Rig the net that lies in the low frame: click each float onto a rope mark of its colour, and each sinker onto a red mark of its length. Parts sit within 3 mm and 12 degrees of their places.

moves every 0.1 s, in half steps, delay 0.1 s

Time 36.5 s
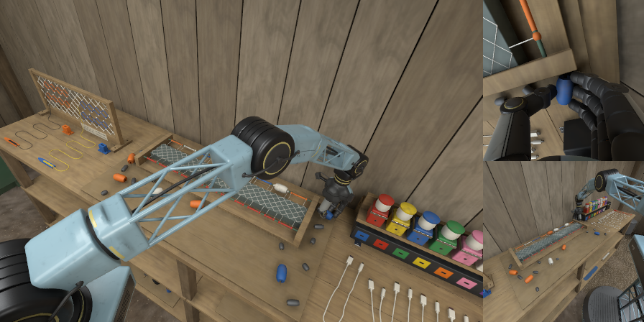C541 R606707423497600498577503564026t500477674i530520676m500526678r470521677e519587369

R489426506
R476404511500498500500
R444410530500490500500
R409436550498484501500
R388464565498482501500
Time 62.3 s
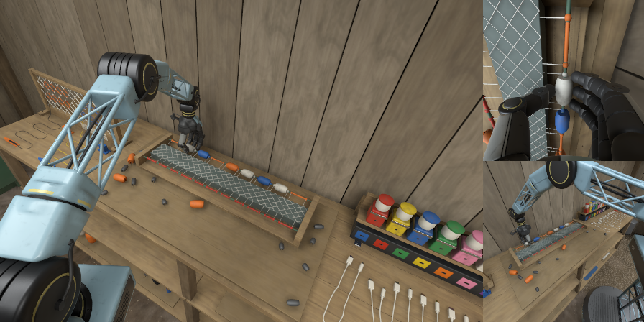C541 R453700509498600497550503586031t500473675i530522677m500528678r470522677e436571413

R494462501500506500500t500500499i500501500m500501500r500501500
R474458507500522500500t500495500i500506500m500505500r500506500
R455458513500538500500t500490501i500511501m500508500r500511501
R437468518500550500500t500487501i500514501m500511500r500514501
R429482520500558500500t500486501i500514501m500512500r500514501
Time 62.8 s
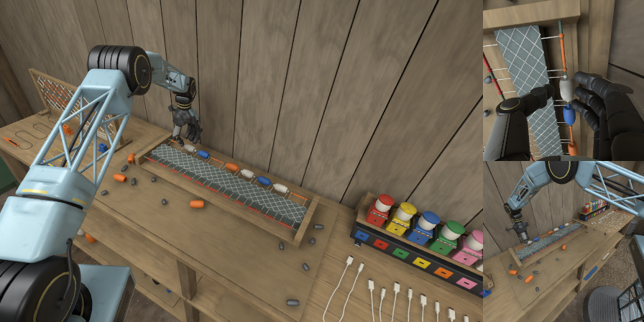C541 R447691511498600498566503575041t500468675i530530677m500533678r470529677e432567412

R426492519499560498500t500486501i500513501m500512500r500513501
R426496519499560498500t500487500i500512500m500511500r500512500
R425498520502562499500m500507500
R427500521502562499500m500503500r500505500
R427500521502562499500
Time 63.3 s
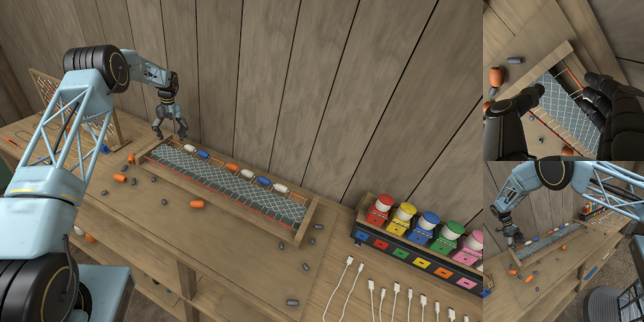C541 R428689516498600499596502529074t500451676i530547678m500548678r470547678e417569413

R427500521499562498500
R426502519499562498500
R429502520499560498500
R434500520502556499500
R442500518502550499500
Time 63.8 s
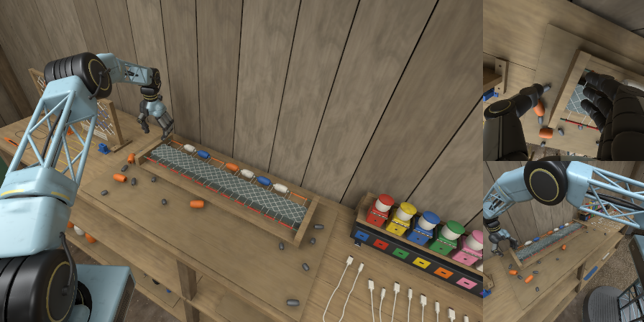C541 R409689522500600499596500474075t500450676i530548678m500548678r470548678e403576414

R455500513500536500500
R472502506500524500500
R487500505500514500500
hold
R498500501
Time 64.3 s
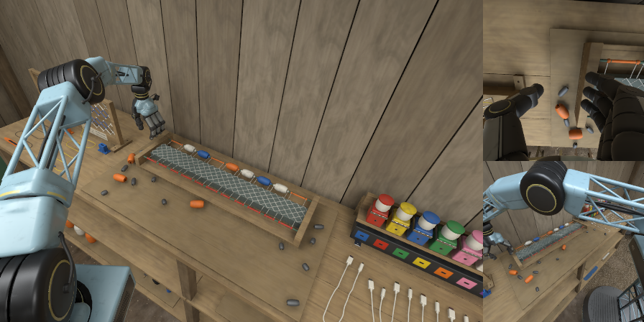C541 R400689524500600500587500450075t500450676i530548678m500548678r470548678e397582415

hold
hold
hold
R502482499
R504466498500498500500
R500460496500482500500
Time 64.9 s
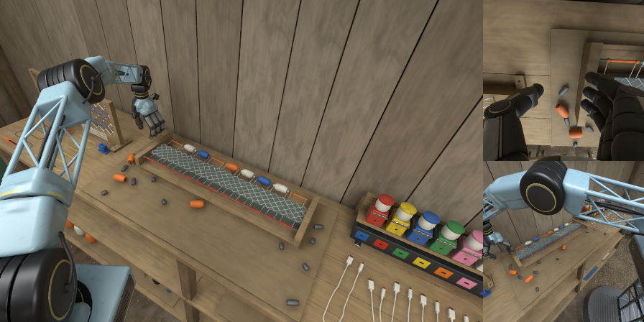C541 R400686524500600500587500451075t500450676i530548678m500548678r470548678e397580414

R497468490500464500500
R492482486500446500500
R491492480500434500500
R491498480500426500500
R491500480500426500500
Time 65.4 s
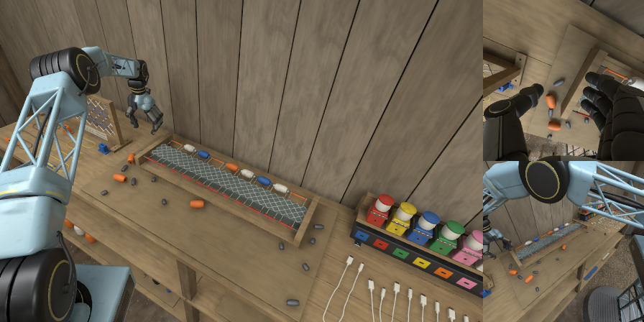C541 R399681521500600500600500491075t500450676i530548678m500548678r470548678e398573412

R490500478500426500500
R490500478500426500500
R491498480500426500500
R491500480500426500500
R491498480500426500500
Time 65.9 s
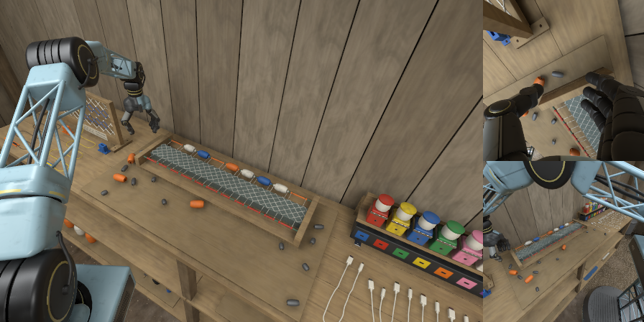C541 R397682516500600500583500556075t500450676i530548678m500548678r470548678e400565410

R491500480500428500500
R491500480500428500500
R491502480498428501500
R492502481497432499500
R494504485500440500500
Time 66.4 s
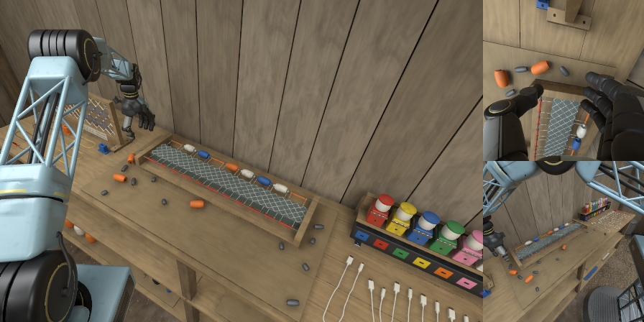C541 R394682510500600500525500597075t500450676i530548678m500548678r470548678e405559408

R493506488500458500500
R498508492500474500500
R501510497
R502508499
R502504499
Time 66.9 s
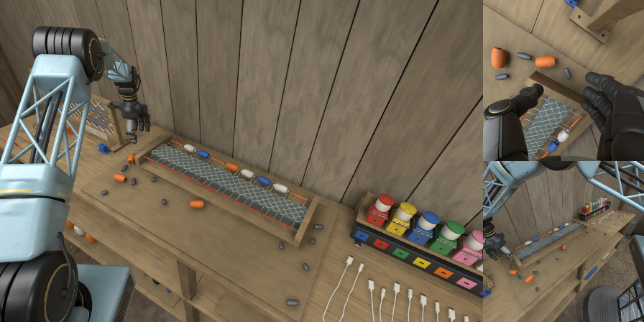C541 R393684508500600500503500600075t500450676i530548678m500548678r470548678e407558408

R500500500500500500500
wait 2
Ri500501500r500501500
Rt500493502i500510501m500506501r500511501
Rt500480504i500532501m500520503r500532501
Rt500466502i500552494m500533501r500552494
Rt500469500i500556484m500534499r500555484
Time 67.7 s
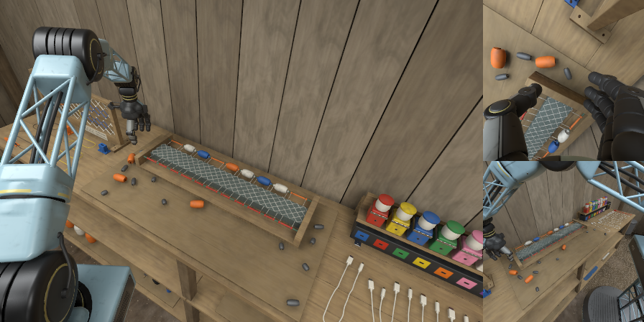C541 R393684508500600500503500600100t500438679i530569680m500561681r470569680e407558408

Rt500475497i500540482m500523497r500540482
Rt500486497i500520488
Ri500511492r500511492
Ri500508494r500508494
R499496498t500501499i500507495m500499499r500506495
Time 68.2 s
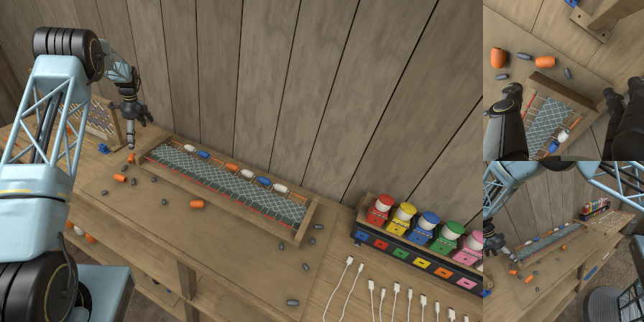C541 R393684508500600500503500600152t500408676i530619661m500590678r470619661e407558408

R499480498t500505500m500495500
R499460498500496500500t500508500m500492500
R498436496500484500500t500509499m500491500r500501499
R496424493500468500500t500510499m500490499
R492438489498448501500t500509499m500490499
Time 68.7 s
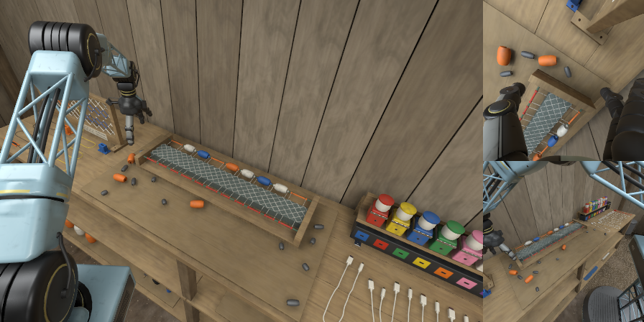C541 R393674508500600500495500600139t500417676i530624658m500580678r470624657e408552404

R488468486497430499500t500508500m500490500
R488492486497422499500t500507500m500490500
R488498486499422498500t500506500m500489500
R489498483499422498500t500507500m500488500
R480500479497418499500t500507499m500488500
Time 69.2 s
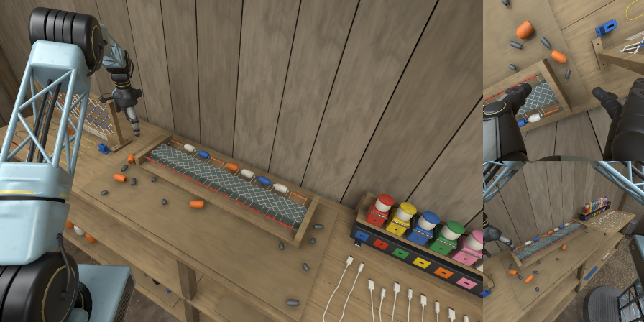C541 R391668505501600500443501582114t500428676i530624658m500565678r470624657e412548403

R480498484500416500500t500508499m500488500
R487500484500418500500t500508500m500495500
R489500483499420498500t500509500m500496500
R483502482499420498500t500509500
R486508483499422498500t500510500m500498500
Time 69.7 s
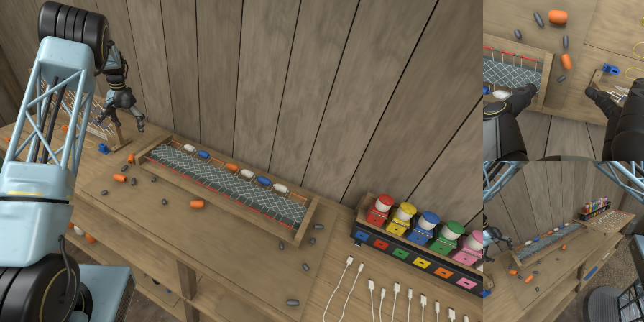C541 R386668500503600500401503516089t500439676i530623659m500552678r470624657e418546401

R492520486499426498500t500502500i500501499m500492500r500500501
R493554488500436500500t500513500i500498501m500473496r500495504
R493590492500450500500t500501500i500502498m500501500r500501500
R497614495500470500500t500502500i500504496m500508501
R496612497500484500500i500503497r500503498
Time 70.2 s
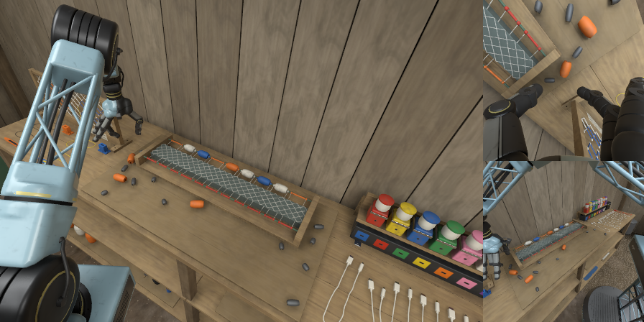C541 R384682497503600501408503460068t500449676i530620661m500540677r470623658e421553406

R496588497i500505496
R499558498502498499500
R502528499i500505496
R502512499i500504497
R498504501i500502498
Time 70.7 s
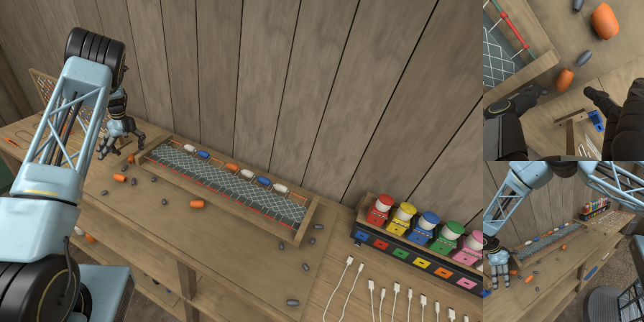C541 R384699496504600502410504456078t500448676i530624658m500549678r470625657e420561410

hold
hold
hold
hold
hold
R503520501t500503500i500502498m500497500
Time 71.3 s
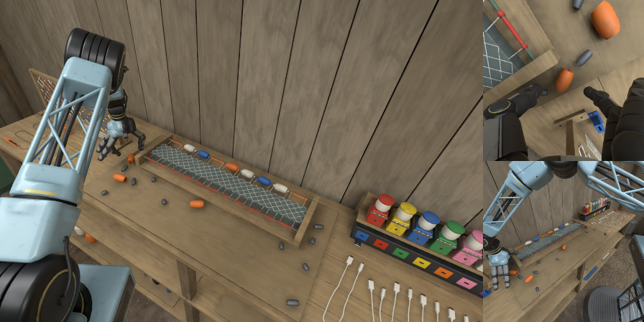C541 R384699496503600502410504456078t500448676i530623659m500549678r470625657e420561410

R503540501t500507500m500493500
R503546501t500510500m500490500
R500534500t500512500m500488500
R500522500t500512500m500488500
R500514500t500512500m500488500
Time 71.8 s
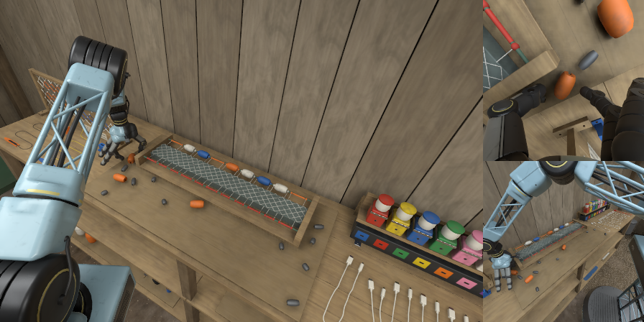C541 R384708496503600502410504456057t500458676i530622659m500538678r470625657e419567412

Rt500512500m500488500
Rt500512500m500488500
Rt500502499m500498499
Rt500504499i500501499m500494498r500498501
Rt500507498i500498502m500488496r500495505
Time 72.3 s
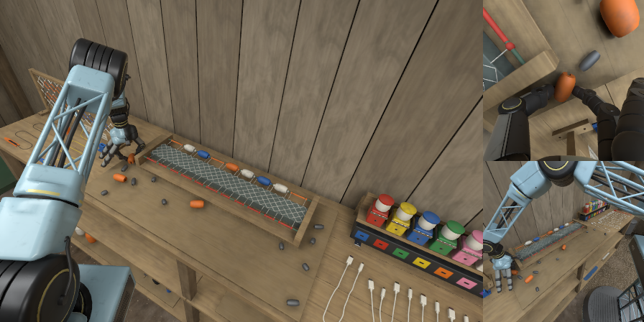C541 R384709496503600502410504456032t500470676i530622659m500526679r470625657e419567412

Rt500510497i500493505m500485495r500493506
Ri500491507r500492506
Rt500510497i500492506m500486496r500492506
Ri500496503r500492506
Rr500492505
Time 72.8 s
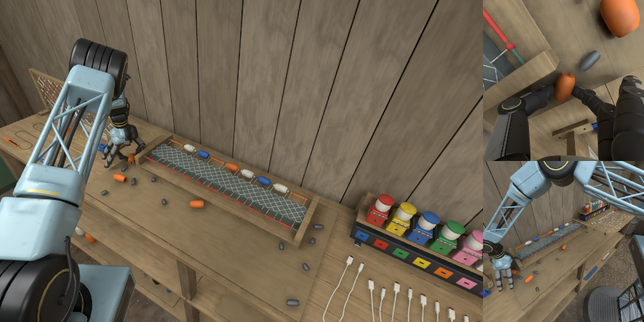C541 R384709496503600502410504456030t500471676i530610669m500524677r470615665e419567412

R500496500r500492505
R500490500i500499500r500492505
R500474500i500499500r500492505
R502454499r500492505
R500420500i500495503r500495503
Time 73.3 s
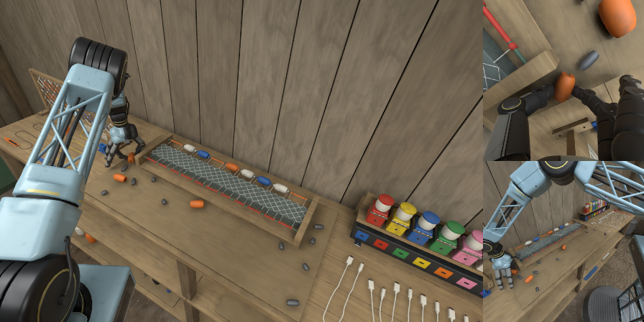C541 R384706496503600502410504456030t500471676i530607671m500524678r470602673e420564411

R504396503500506500500i500493504
R521412509498528501500
R541448517498552501500
R554482523498566501500i500497501
R555494525500572500500
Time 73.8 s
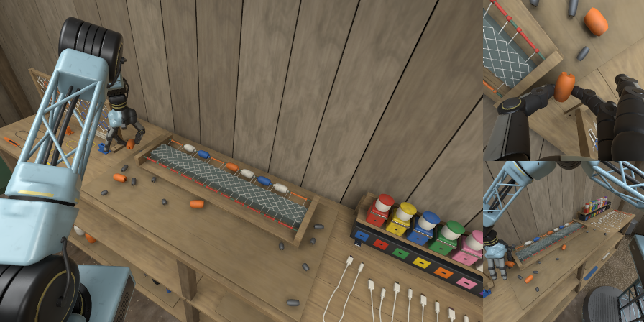C541 R390687499503600501402503480030t500471676i530601674m500524678r470599675e421555407

R556500524500574500500i500497501
R556500524500572500500i500496501
R559500525500572500500
R556500524500572500500
R556502524500572500500
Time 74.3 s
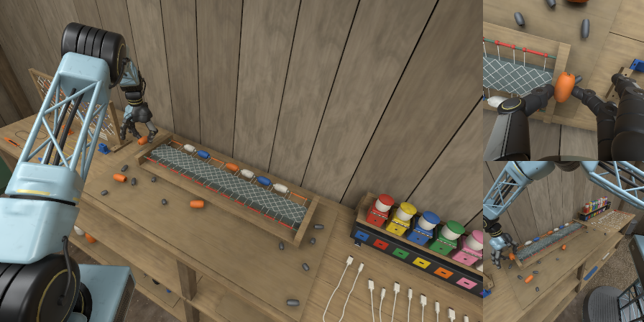C541 R404686505503600499411503545030t500471676i530595676m500524678r470599675e422559409

R556500524500572500500
R556500524500572500500
R558500523500572500500
R556500524500572500500
R556498524500572500500
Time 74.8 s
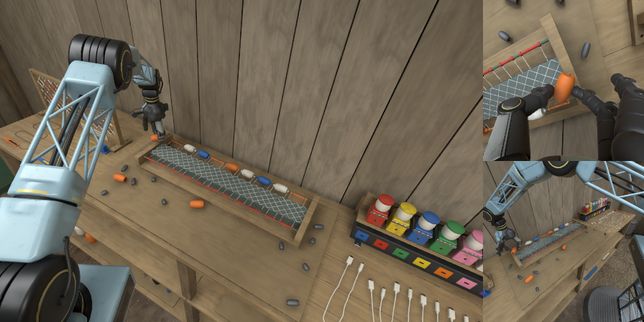C541 R419686512501600497457503590030t500471676i530595676m500524678r470599675e424565411

R556500524500572500500
R556502524500572500500
R554504523502568499500
R547510520502560499500
R532522512500542500500
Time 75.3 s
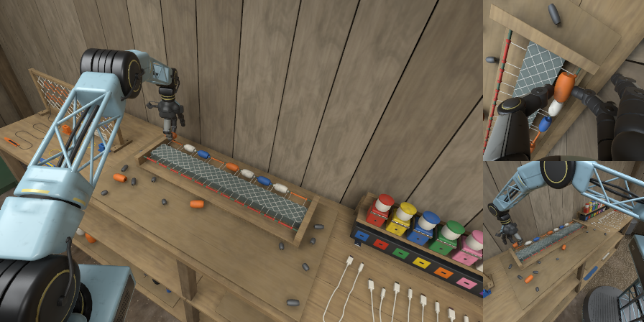C541 R434687518499600497520503598030t500471676i530595676m500524678r470599675e427573414

R517532507500522500500
R505526504
R500514500
R502502499
R502500499500500500500
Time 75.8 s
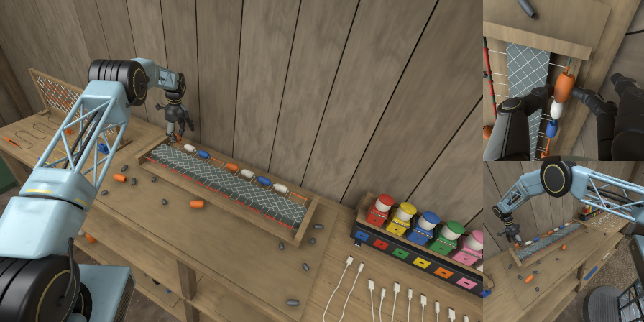C541 R437693519499600497534503594030t500471676i530595676m500524678r470599675e427577416

hold
hold
R498498501
R498500501t500514496i500502499m500481493r500501499
R498506501500490500500t500525490i500506498m500465483r500503498
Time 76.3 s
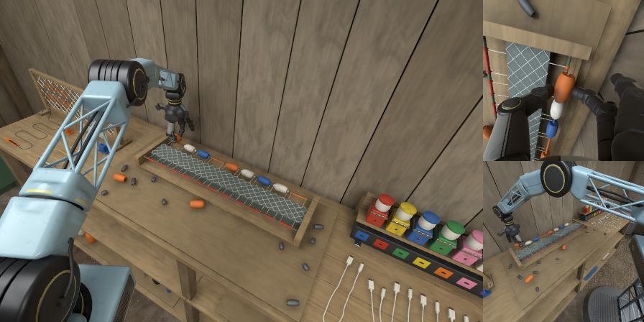C541 R437692520499600497534504594029t500471676i530595676m500524678r470599675e427578416

R500516500500480500500t500537482i500504498m500449469r500502498
R500526500500484500500i500501500m500448468r500499500
R502534499t500536482i500497501r500496501
R502536499i500497502r500496502
R502532499r500497502
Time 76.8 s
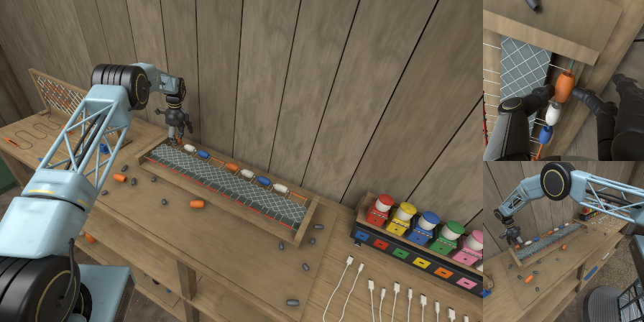C541 R437699520499600496525504597027t500473675i530597675m500523677r470597675e428582417

R500532500
R498536501
R498538501
R498534501
R498516501
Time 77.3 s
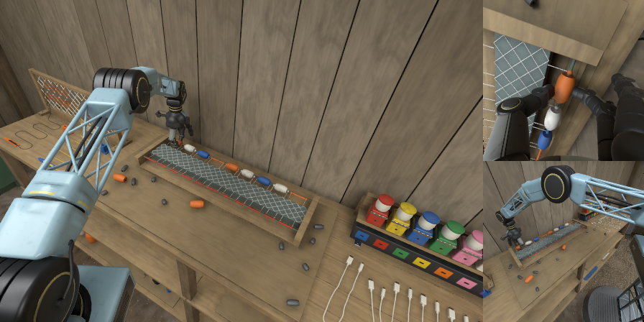C541 R437701519499600497526503597027t500473674i530596676m500523676r470596676e428584417

R498500501
R498494501
R498490501
hold
hold
R498492501t500519494i500499500m500471488
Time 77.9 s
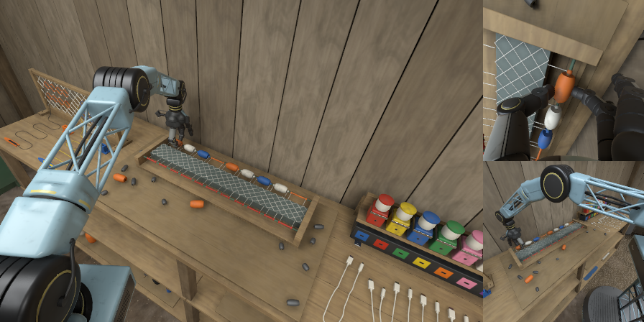C541 R437701520499600496525504597027t500473674i530596676m500523677r470596676e428583417

Rt500500499i500499500m500499500
R498488501t500499500i500501500m500501500
R501482502i500501500
R501472497500502500500m500500499
R497464490500506500500t500497500i500506497m500504500r500507497
R477458469500522500500t500492501i500516491m500509501r500517490
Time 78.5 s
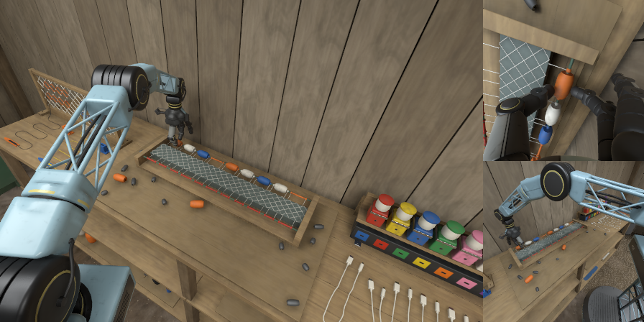C541 R437697520499600497526504597030t500471674i530596676m500524677r470596676e428580417

R458460448500538500500t500488501i500517490m500512501r500521487
R443470433500550500500t500487501i500516489m500513501r500518487
R439482426500556500500t500491501i500513490r500513490
R438494422498558501500t500496501i500511491r500508493
R438498422498556501500
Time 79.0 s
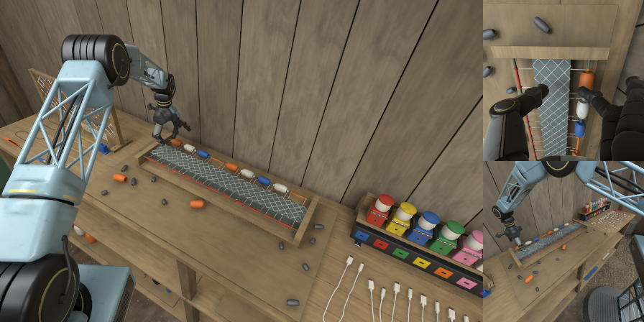C541 R425688504498600498562503579058t500458676i530619662m500539678r470621660e416555407

R438500422498556501500
R438500422497556499500i500502498
R438500422497556499500r500501499
R436500423498556501500
R438498422498558501500
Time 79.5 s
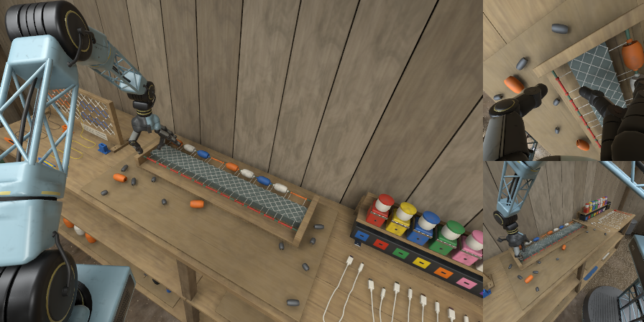C541 R408688484497600499593503538060t500457676i530624657m500540678r470624657e401541397

R438498422498558501500
R436500423500556500500
R438500422499556498500
R438500422497556499500
R438502422498556501500
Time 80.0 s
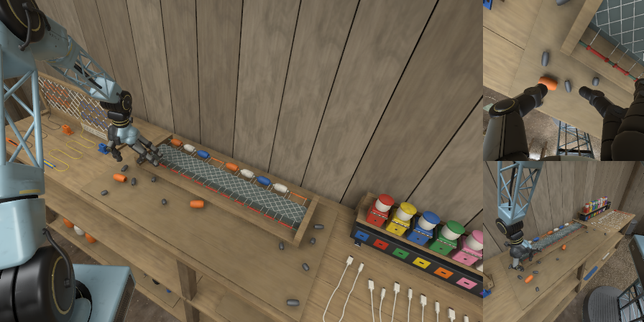C541 R392688464497600501599503485060t500457676i530625657m500540678r470625657e385532384

R438508424498556501500
R440516423497556499500
R441530429499550498500
R450542441500544500500
R469546460500530500500
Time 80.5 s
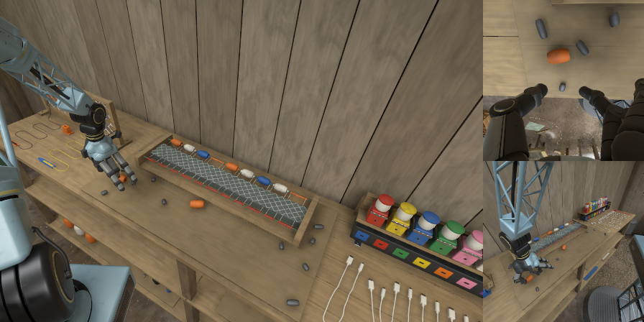C541 R378692446497600502582504443060t500457676i530625657m500540678r470625657e372529376

R487544480498514501500
R497530495
R500514500500500500500
R500504500
hold
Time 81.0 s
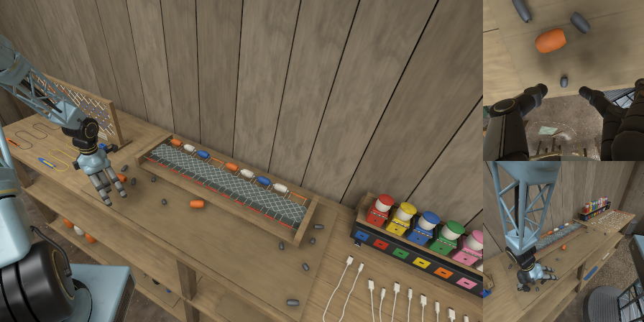C541 R374701440498600502573504432060t500457676i530625657m500540678r470625657e367534377

hold
hold
R499522498t500502500m500498500
R499542498500502500500t500506500m500494500
R502548499t500509500m500491500
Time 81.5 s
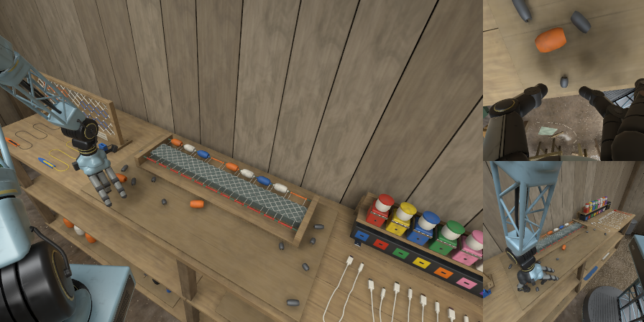C541 R373704440498600502573503432058t500458676i530625657m500540678r470625657e367536379

R500536500t500511500m500489500
R501524497t500512500m500489500
R500514500t500512500m500489500
R500508500t500512500m500488500
Rt500512499m500488500
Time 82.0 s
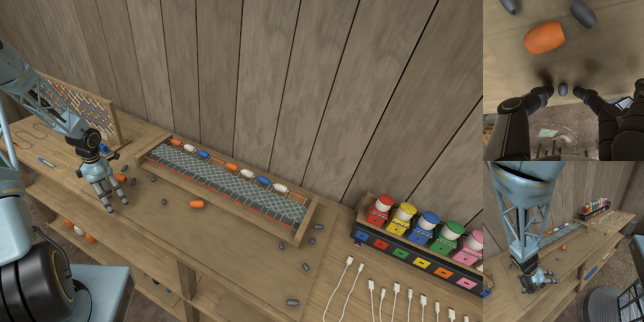C541 R374710440498600502573503432029t500473676i530625657m500526678r470625657e367540382

Rt500503499i500499501m500496499r500499501
Rt500506498i500496504m500492498r500496504
Rt500508497i500493506m500488496r500493506
R500504500t500509497i500492506m500487496r500493506
R499498498i500492506r500492506
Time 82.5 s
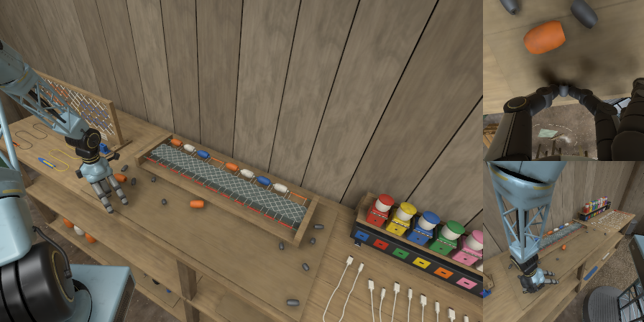C541 R373711440498600502573503432014t500480675i530620661m500518677r470620661e367540383

R499490498t500509497i500492506r500492506
R502472499i500492505m500488496r500492506
R511454499500502500500i500492505r500492505
R535436497500510500500i500492505r500492505
R562428494500518500500i500492505r500492505
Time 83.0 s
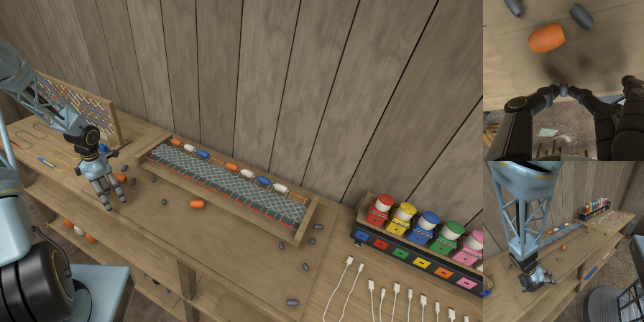C541 R375704440498600503572504431013t500481675i530608669m500518677r470608670e369534378

R593440491500524500500i500492505r500492505
R611460487498530501500i500491504m500487495
R623480488498532501500
R625490487500534500500e563484516
R625496487499534498500e563490520
